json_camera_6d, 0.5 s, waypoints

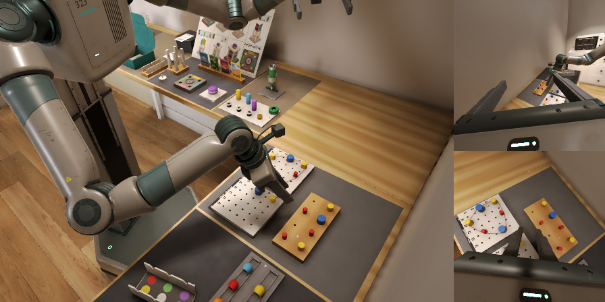R 158 111 828, 55 56 61, 14 66 -74, 36. L 279 -402 882, -3 80 -59, -99 4 11, 128. Camera 719, -7 -74 -67
{"right": {"position": [0.158, 0.111, 0.828], "rotation": [0.821, -0.491, -0.291, 0.137, 0.664, -0.735], "gripper": 0.036}, "left": {"position": [0.279, -0.402, 0.882], "rotation": [-0.117, -0.593, -0.797, -0.993, 0.044, 0.113], "gripper": 0.128}}

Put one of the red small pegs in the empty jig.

{"right": {"position": [0.207, 0.151, 0.822], "rotation": [0.822, -0.477, -0.311, 0.105, 0.665, -0.740], "gripper": 0.036}, "left": {"position": [0.279, -0.402, 0.882], "rotation": [-0.119, -0.593, -0.796, -0.992, 0.045, 0.114], "gripper": 0.128}}
